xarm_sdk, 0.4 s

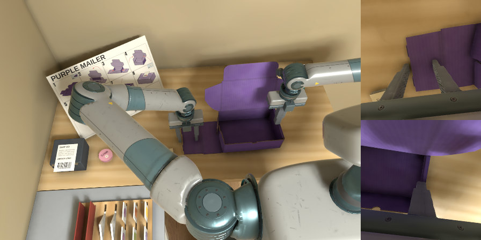R 519 -107 88, 0 -1 -100, 0 -100 1, 0. L 516 252 14, 0 -5 -100, 0 -100 5, 57. Base. Camera -111 297 1081, 56 -2 -83, -8 -100 -3
right.set_servo_cartesian([519.3, -107.0, 87.9, 179.3, -0.2, 0.1])
right.set_gripper_position(0)
left.set_servo_cartesian([516.4, 251.7, 13.9, 177.3, -0.1, 0.3])
left.set_gripper_position(376)
base.move(0.0, 0.0, 0.0)

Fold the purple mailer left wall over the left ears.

right.set_servo_cartesian([519.2, -107.6, 71.8, 179.7, 0.0, 0.2])
left.set_servo_cartesian([517.1, 241.0, 38.5, 176.7, -0.1, 0.2])
left.set_gripper_position(365)
